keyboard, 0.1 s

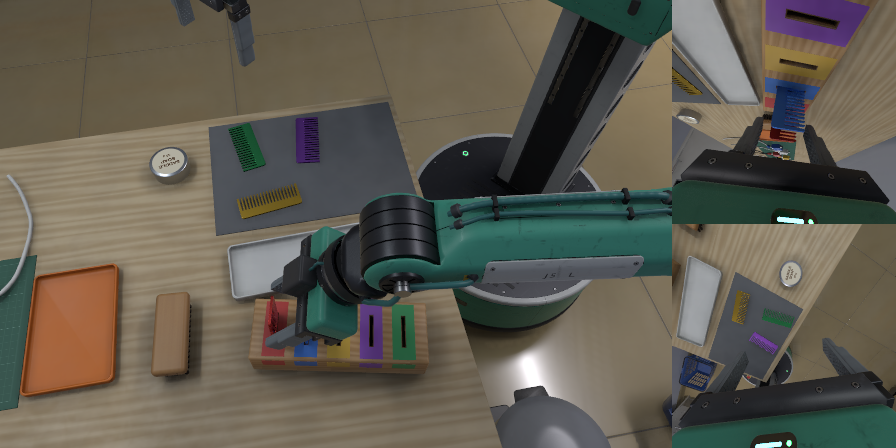R -167 478 587, 0 100 0, -74 0 67, 110. L -75 597 243, -60 80 1, -3 -1 -100, 60. Camera 694, -1 85 52, 100 2 0

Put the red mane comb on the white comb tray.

L> w1 x40
